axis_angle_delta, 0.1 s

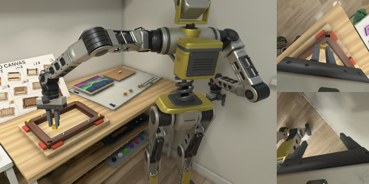R 113 -307 -16, -1 -20 -98, 11 -97 20, 110. L -81 642 112, -24 3 -97, 25 97 -4, 19. Base. Camera -822 446 637, 86 -21 -46, -22 -98 4

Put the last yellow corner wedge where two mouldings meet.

right position: 0.0 0.0 0.0
left position: -1.3 1.5 -0.7; rotation: 0.34 0.13 0.93 6.5; gripper: 0.0
base: 0.0 0.0 0.0
